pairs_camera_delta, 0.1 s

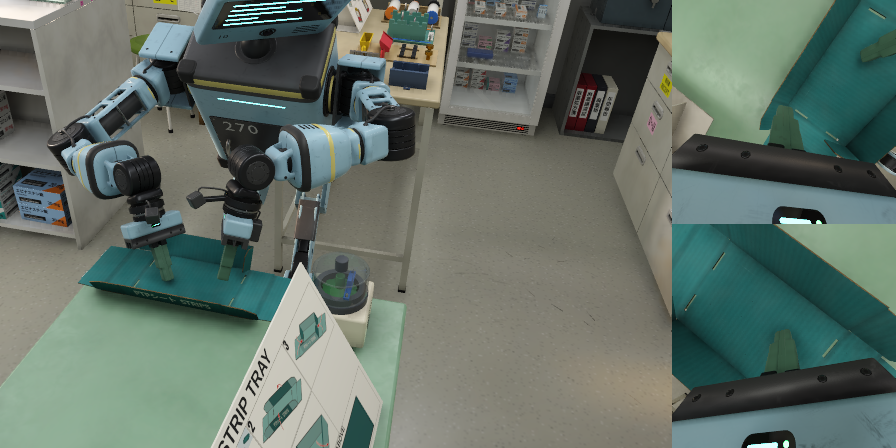R -346 103 1255, 23 96 19, -79 30 -54, 0. L -209 91 1149, -28 92 26, -17 -32 93, 0. Base. Camera 824, 6 -83 -56

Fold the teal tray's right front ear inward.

R: position x=-1 y=+6 z=+5 rotation rx=+0.7 ry=-0.1 rz=+0.2 | L: position x=+1 y=+32 z=-36 rotation rx=-4.3 ry=+7.2 rz=-4.8 | base forward=+0 left=+0 turn_left=+0.0
